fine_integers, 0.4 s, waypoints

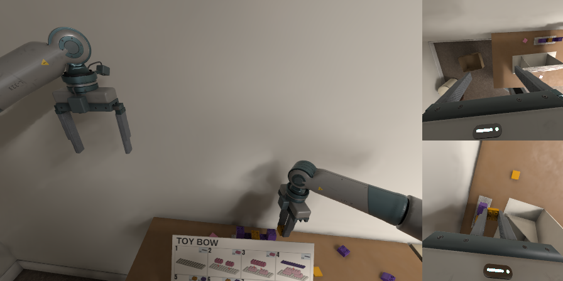R 605 -261 922, -2 4 -100, -99 -11 2, 30. L 599 312 1278, 0 0 -100, 0 -100 0, 128. Base. Camera 148 2 1569, 86 1 -50, 2 -100 0
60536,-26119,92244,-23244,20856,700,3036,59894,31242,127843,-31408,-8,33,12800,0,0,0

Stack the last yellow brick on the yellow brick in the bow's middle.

64338,-18439,87307,-21753,22695,94,0,59862,31265,127850,-31422,-5,42,12800,-22,-17,-5
